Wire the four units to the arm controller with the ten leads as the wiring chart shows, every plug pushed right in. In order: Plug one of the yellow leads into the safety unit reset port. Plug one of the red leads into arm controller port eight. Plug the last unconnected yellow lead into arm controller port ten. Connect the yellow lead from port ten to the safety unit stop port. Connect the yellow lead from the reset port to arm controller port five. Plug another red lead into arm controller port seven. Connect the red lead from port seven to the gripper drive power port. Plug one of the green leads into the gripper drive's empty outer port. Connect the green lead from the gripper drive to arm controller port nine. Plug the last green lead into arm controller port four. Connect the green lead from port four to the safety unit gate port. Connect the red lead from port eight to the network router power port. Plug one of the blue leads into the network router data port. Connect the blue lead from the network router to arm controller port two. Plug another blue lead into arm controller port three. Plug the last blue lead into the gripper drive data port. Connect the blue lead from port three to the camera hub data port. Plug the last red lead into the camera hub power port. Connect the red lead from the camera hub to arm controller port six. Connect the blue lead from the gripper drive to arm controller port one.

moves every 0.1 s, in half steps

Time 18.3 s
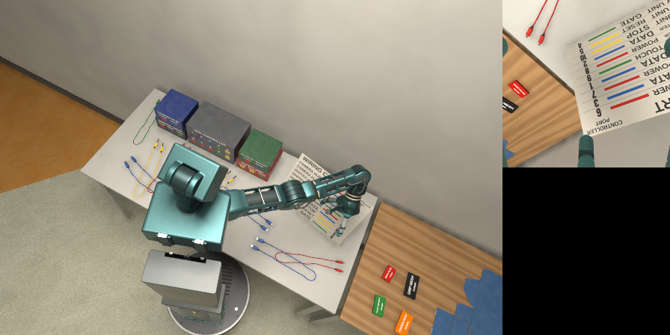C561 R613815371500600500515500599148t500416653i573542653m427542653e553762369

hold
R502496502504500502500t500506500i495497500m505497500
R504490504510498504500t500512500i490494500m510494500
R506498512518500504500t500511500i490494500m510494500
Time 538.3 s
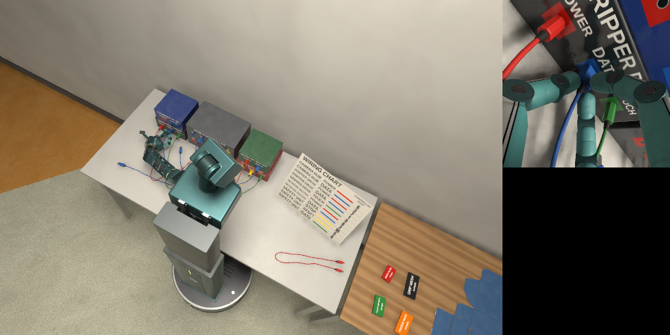C561 R407897517544534583584453474015t500483652i513507652m487508652e443851421

R500502500m497502500
hold
R500498496t500497501i503502501m498501500
R498492492t500498500
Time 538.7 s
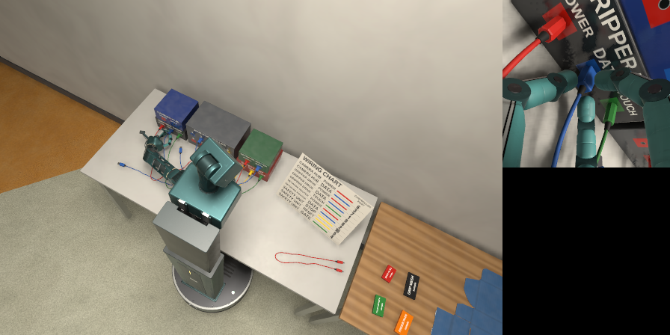C561 R407898516544534583584453474021t500481652i516509652m483510652e443851421

R494484488498500500500t500498500
R492476482492500504500
R487468476486500508500
R487468474482500508500
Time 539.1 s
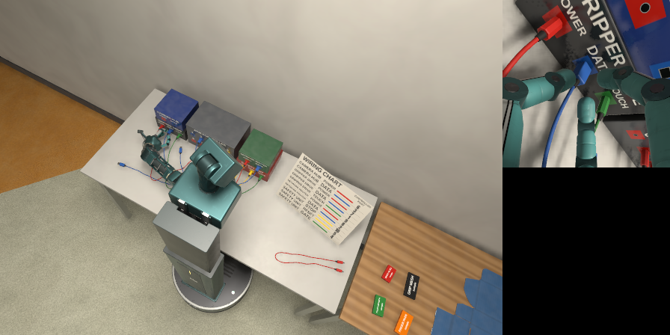C561 R405893513543540581586454477025t500479652i518510653m482510653e445854418

R487472476484500508500
R492480484488500506500
R494486490492500504500
R498492494
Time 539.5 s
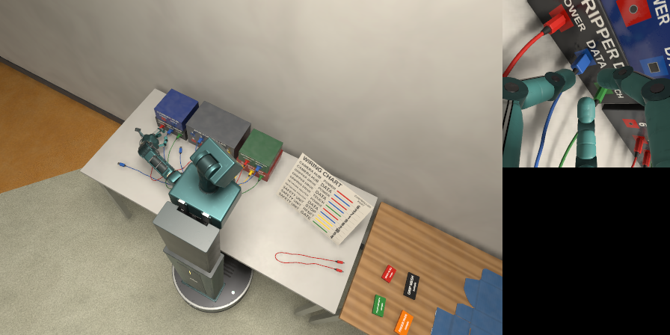C561 R403888509540550577588457482025t500479652i518510653m482510653e445855417

hold
R500500500
hold
R502498498t500499500m499501500
R506486482498496500500
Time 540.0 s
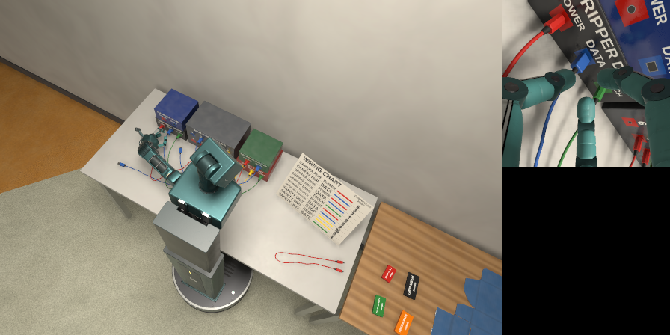C561 R403888508540550577588457482025t500479652i518510653m482510653e445855417

R513476464498492500500
R529476439498490500500
R540486421496486500500
R550504413496484502500
